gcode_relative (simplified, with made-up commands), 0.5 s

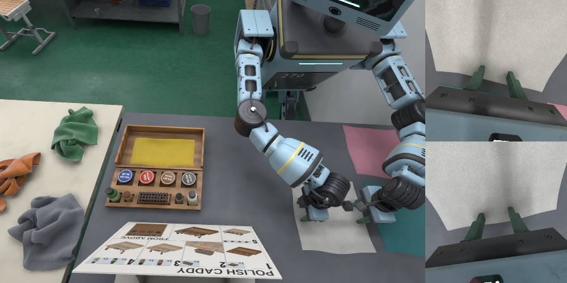R 637 -100 14, 1 -1 -100, 100 -10 1, 51. L 655 102 14, 0 0 -100, -100 9 0, 48. Base. Camera 821 -466 770, -54 7 -84, 6 100 4

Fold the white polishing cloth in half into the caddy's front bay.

T1 G91 G1 X0.0 Y0.0 Z-3.1 A0.0 B0.0 C0.0 S48.1
T2 G91 G1 X0.0 Y0.0 Z-2.1
